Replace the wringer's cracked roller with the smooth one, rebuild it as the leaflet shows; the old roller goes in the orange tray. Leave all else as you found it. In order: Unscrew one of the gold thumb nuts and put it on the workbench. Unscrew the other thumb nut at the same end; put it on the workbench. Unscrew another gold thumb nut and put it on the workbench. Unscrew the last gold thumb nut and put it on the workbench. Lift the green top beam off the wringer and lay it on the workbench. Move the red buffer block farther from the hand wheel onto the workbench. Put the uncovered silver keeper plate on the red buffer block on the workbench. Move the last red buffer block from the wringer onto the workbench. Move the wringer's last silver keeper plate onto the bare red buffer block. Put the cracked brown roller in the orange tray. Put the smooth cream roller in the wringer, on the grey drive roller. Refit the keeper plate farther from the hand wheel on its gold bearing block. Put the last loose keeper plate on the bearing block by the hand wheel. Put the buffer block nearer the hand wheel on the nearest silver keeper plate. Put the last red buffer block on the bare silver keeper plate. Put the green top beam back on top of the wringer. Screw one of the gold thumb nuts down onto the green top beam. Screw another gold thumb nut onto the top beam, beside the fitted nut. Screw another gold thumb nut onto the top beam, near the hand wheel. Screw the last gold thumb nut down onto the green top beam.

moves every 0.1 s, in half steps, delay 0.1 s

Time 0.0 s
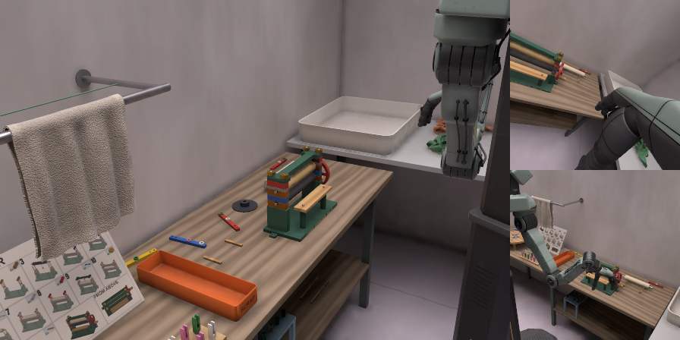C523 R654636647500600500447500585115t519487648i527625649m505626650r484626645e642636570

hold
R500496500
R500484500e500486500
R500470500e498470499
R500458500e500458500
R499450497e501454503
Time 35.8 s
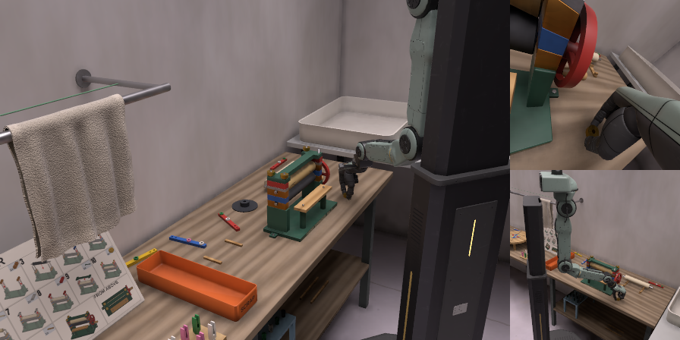C523 R585716686500600500478500598009t520536648i521575650m508554576r486552568e615625580

Rt500501500i500499500
Rt500499500i500501500
Ri500501500
Ri500502500
Rt500500499
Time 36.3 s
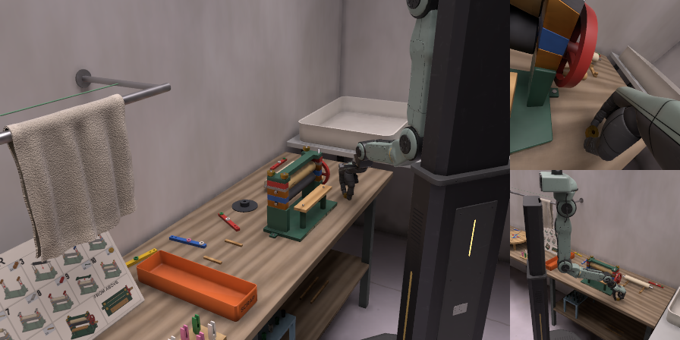C523 R585716685500600500478500598012t520534649i521576650m508554576r486552568e615625580

Rt500497500i499506500
Rt500494500i499509500m500499506r500498505
Rt500494500i498510500m500498509r500499506
Ri498508500m500498509r500499506
Rm500500507r500499506
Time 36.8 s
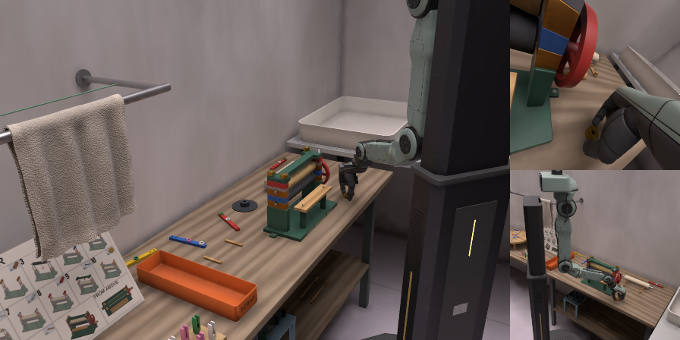C523 R585716685500600500478500598022t519527648i520586650m508551584r486550574e615625580

Rt500500501m500501505r500498506
Rt500503500i500498500
Rt501510499i502491499m500501499r500500499
Rt501516496i502484497m500500496r500500496
Rt501516496i502485497
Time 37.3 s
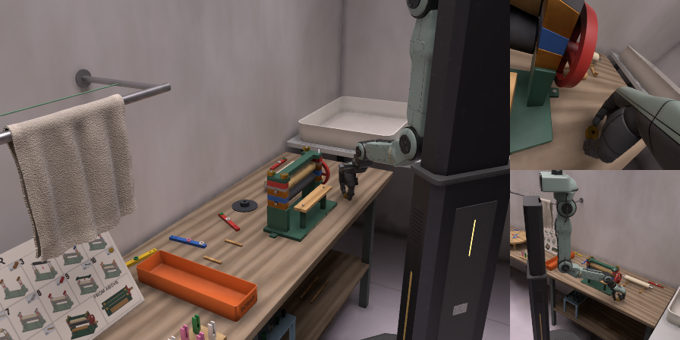C523 R585716685500600500478500598011t520536647i521579649m508553587r486549577e615625581

R499486502500502500500t499492501i499505501m500500503r500500503
R500458500500504500500t499489502i499507502m500500503r500500504
R498426499500512500500t499489502i498508502m500500503
R496400499500524500500t500497501i499502501
R490382499500534500500i500499500
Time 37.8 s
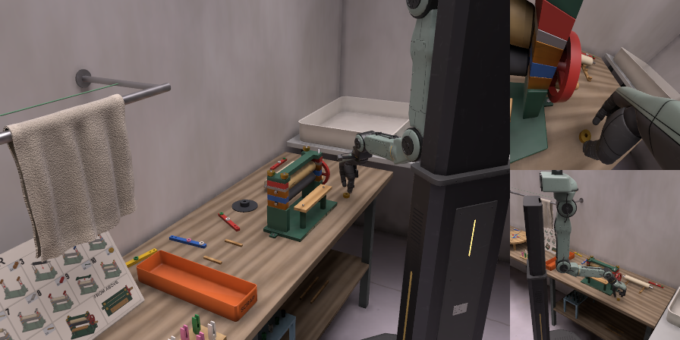C523 R584701686500600500488500599023t519526649i519586651m508552589r486549580e616625576

R482376498498540499500
R473376499498546499500t500501499
R460382499500548500500
R448388497500548500500t500501500
R432398494498550499500
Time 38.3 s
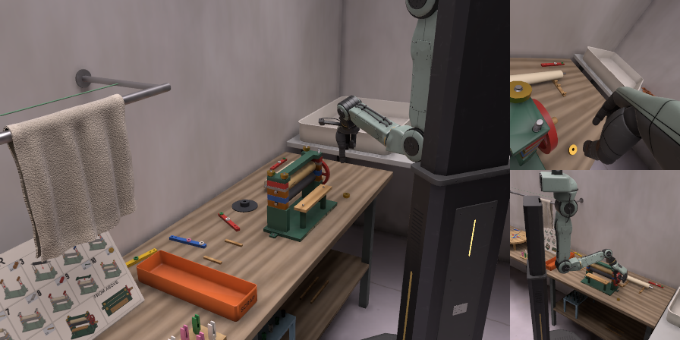C523 R576669685500600501530499595021t519528648i520584651m508552589r486549580e615625581

R414408491496550499500
R395428491496546499500
R385448490498542499500
R395470491498534499500
R420490493497522501500
